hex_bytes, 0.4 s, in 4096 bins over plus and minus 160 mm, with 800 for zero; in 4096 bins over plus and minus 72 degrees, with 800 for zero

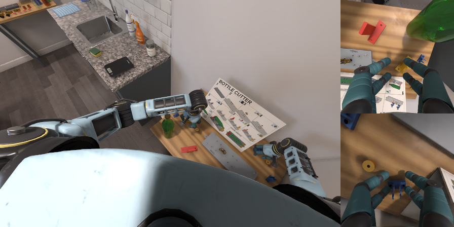R 577 772 98, 0 100 0, -94 0 35, 31, tips 19 -24 131, 19 24 131, -19 23 131, -19 -23 131. L 108 605 251, 0 100 1, -73 -1 68, 26, tips 18 21 131, 19 -21 131, -19 -21 131, -19 20 131. Base. Camera 804, 0 89 45, 100 0 0

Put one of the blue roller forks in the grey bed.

7FA801801800800800D5C80085A8078007B88018007D1802800834801800800800800800800C56800800800800800800800800800800800800800800800
